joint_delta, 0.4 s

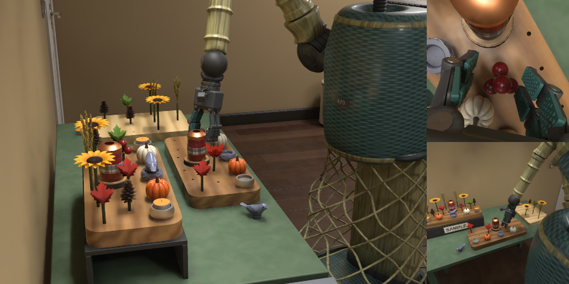R joints 155 18 2 136 -72 -12 47, 567 -257 103, 25 6 -97, 26 -97 0, 63. Torso joints 554. Camera 1637 1153 746, -58 -73 -35, -78 62 0

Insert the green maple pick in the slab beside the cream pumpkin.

R541571535497538406449500 T501
